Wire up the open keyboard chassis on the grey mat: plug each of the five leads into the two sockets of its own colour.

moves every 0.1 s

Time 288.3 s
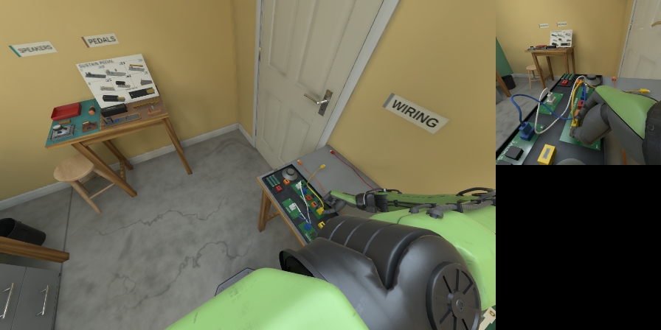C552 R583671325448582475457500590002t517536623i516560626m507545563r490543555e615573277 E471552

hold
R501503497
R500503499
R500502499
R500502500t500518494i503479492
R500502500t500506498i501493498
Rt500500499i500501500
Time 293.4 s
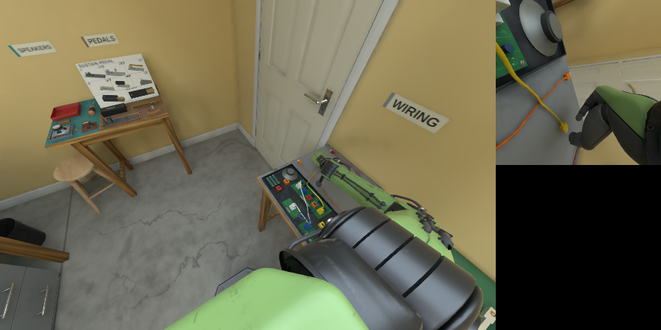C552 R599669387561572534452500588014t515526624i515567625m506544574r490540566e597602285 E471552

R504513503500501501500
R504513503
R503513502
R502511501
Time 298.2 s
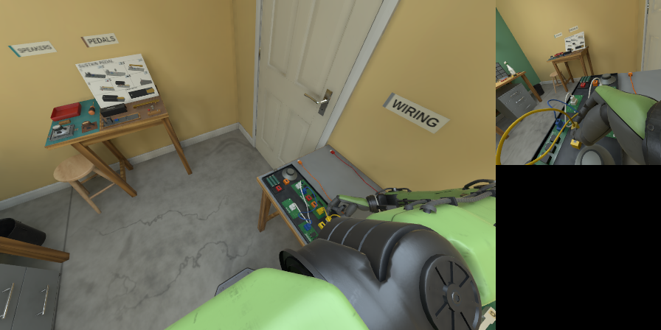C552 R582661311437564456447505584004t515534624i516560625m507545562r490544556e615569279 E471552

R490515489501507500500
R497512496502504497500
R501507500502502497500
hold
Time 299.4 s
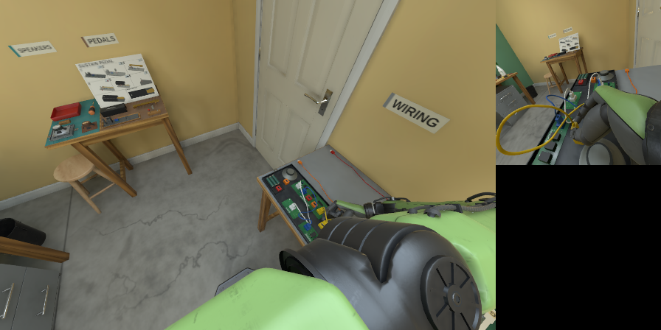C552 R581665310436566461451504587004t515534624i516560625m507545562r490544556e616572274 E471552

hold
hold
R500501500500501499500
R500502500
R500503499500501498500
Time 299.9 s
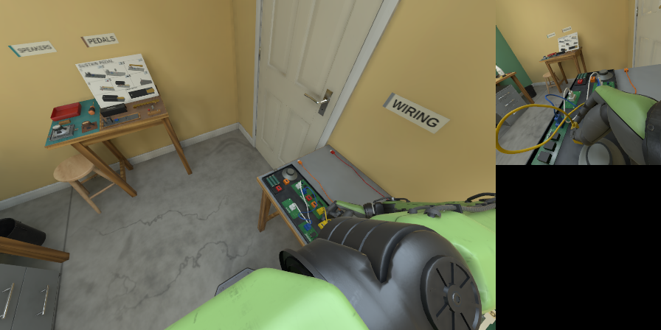C552 R581666310436567462452505588004t515534624i516560625m507545562r490544556e616572274 E471552

R500503499
R499503499501501499500
R499503500501502499500
hold
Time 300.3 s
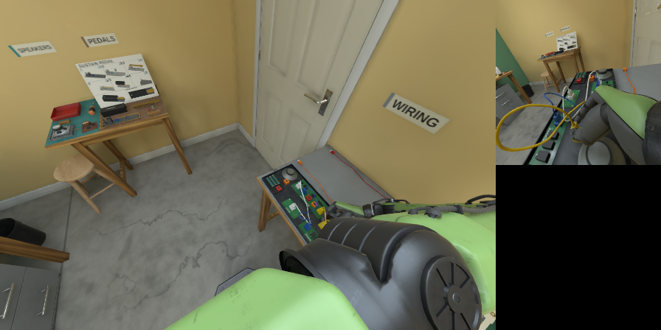C552 R581667310437568463454505589004t516534624i516560625m507545562r490544556e616573273 E471552

R500501500t501513496i502487495
R500501500t501515495i502485494
R501501499t501518494i502482493
R501501498t502520492i503480492
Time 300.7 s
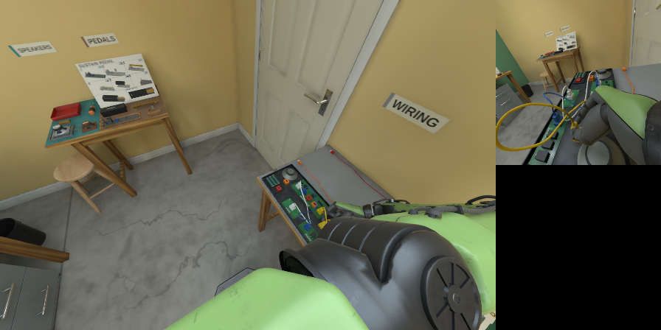C552 R581667310437569464454505589003t516534624i516559625m507545562r490544556e616573273 E471552

R500501497t502523491i504478491
R499501498t502525490i504476489
R498501499500500499500
R499501500
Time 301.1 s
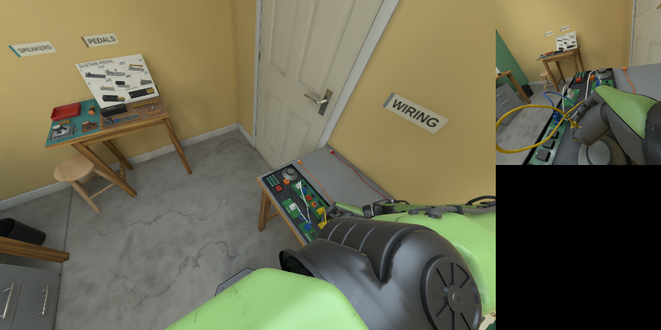C552 R581668309437569463454505589003t516534624i519559625m507545562r490544556e616573273 E471552

hold
hold
R500501500
hold
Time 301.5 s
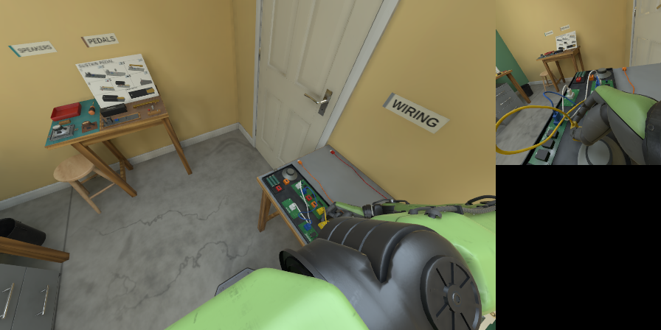C552 R581668310437569464454505589003t516534624i519559625m507545562r490544556e616573273 E471552

hold
hold
R500501499
hold
R500499500
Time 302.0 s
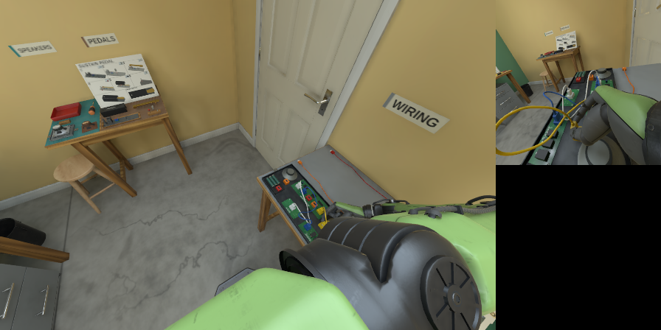C552 R581668309437569464454505589003t516534624i519559625m507545562r490544556e616573273 E471552

R500498500500500501500
R499497500500499501500
R499497500499499501500t502517494i500482493
Rt502510497i499489496
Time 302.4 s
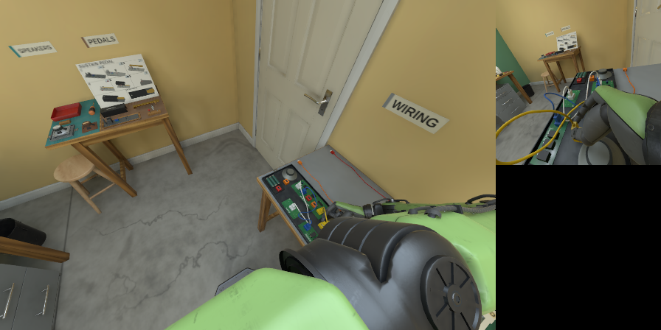C552 R581667309437568463453505588003t514534624i517559625m507545562r490544556e616573273 E471552

hold
Rt502511497
hold
hold
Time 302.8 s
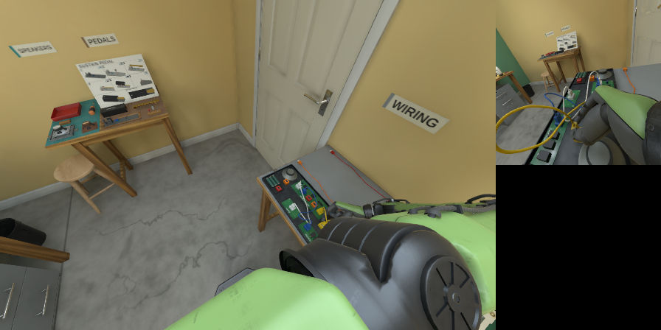C552 R581667309437568463453505588004t514533624i516559625m507545562r490544556e616572273 E471552

hold
hold
hold
hold
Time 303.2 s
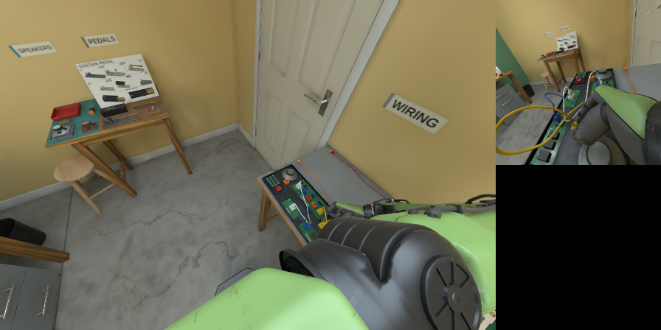C552 R581667309437568463453505588004t514533624i516559625m507545562r490544556e616572273 E471552

hold
hold
hold
hold
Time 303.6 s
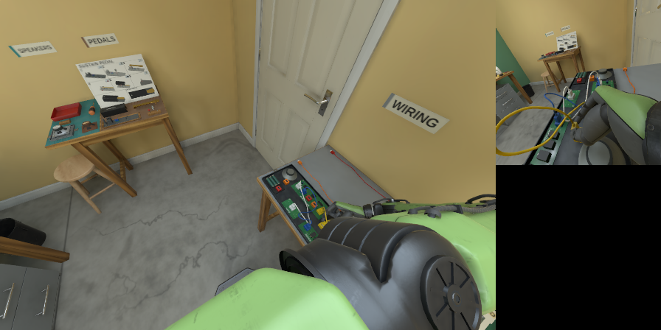C552 R581667309437568463453505588004t514533624i516559625m507545562r490544556e616572273 E471552

hold
R500500501500502502500
R500501501499504503500
R500502500499504502500
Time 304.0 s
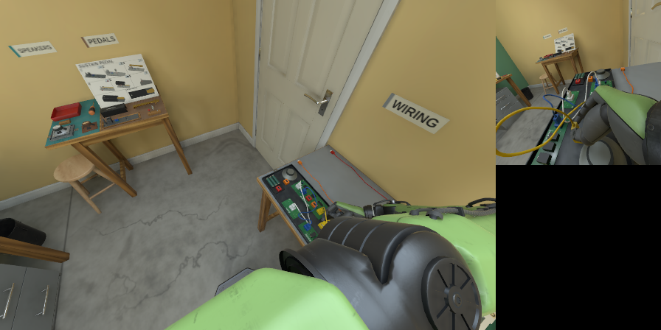C552 R581667310434566465457505590004t514533624i516559625m507545562r490544556e616574272 E471552

R500503500500502500500
hold
R499502501
R500502500t502514495i502486495
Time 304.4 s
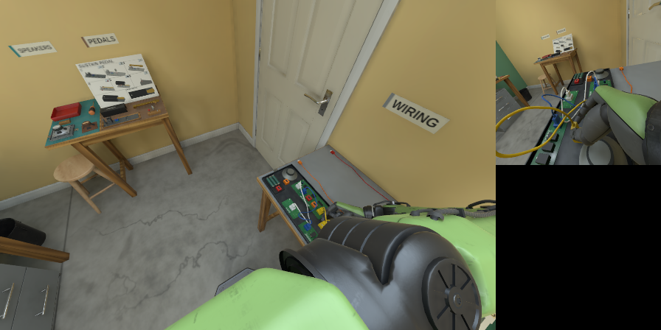C552 R581667310434566465458505590004t515533624i516559625m507545562r490544556e616574271 E471552

R501501499t501517494i502484494
R501501498t501520493i503482493
R500501497t501522492i503479491
R499501498t502524491i504477490
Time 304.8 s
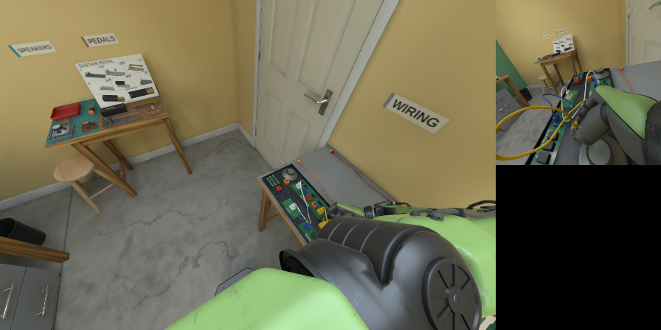C552 R581667309434566465457505590003t515534624i516559625m507545562r490544556e616574271 E471552

R498501499t503525490i505476489
R499502500500501499500
hold
hold
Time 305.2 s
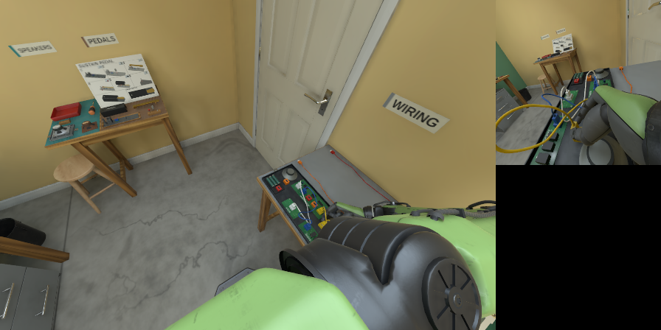C552 R581668310434566466458505591003t515534624i516559625m507545562r490544556e616575271 E471552

R500501499
hold
hold
hold
R499502498501500499500
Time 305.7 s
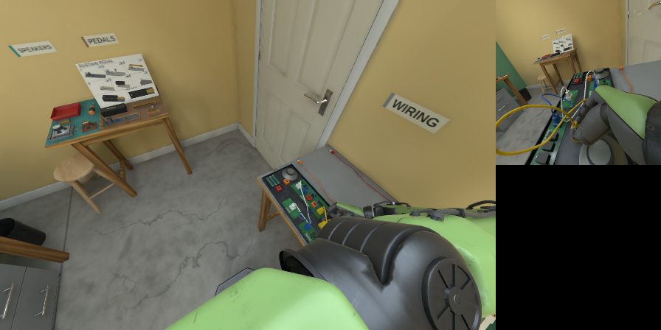C552 R581668310434566466458505591003t515534624i516559625m507545562r490544556e616574271 E471552

R499503498t501525490
R500503498501501499500
R501503498
R501503498500501498500
